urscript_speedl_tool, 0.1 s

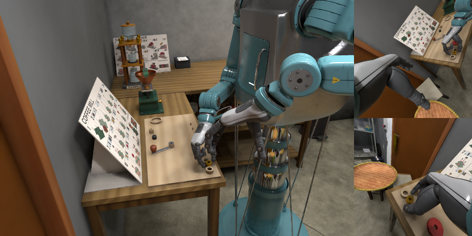R 82 556 735, 26 91 -32, -77 0 -64, 22, tips 15 21 124, 15 72 125, 6 43 74. L 121 347 498, 0 100 0, 93 0 -36, 96, tips 15 12 123, 21 -106 124, 4 -106 125. Base. Camera 588, -2 46 89, 100 5 0

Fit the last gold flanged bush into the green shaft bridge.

speedl(in_tool([0.000, 0.000, 0.000, 0.00, 0.00, 0.00]), a=5) # right
rq_move(208) # right
set_thumb([0.008, 0.052, 0.000]) # right
set_index([0.000, -0.040, 0.000]) # right
set_middle([0.000, 0.000, 0.000]) # right
speedl(in_tool([0.000, 0.000, 0.000, 0.00, 0.00, 0.00]), a=5) # left
rq_move(0) # left
set_thumb([0.000, 0.000, 0.000]) # left
set_index([0.000, 0.000, 0.000]) # left
set_middle([0.000, 0.000, 0.000]) # left
set_base([0.000, 0.000, 0.00])
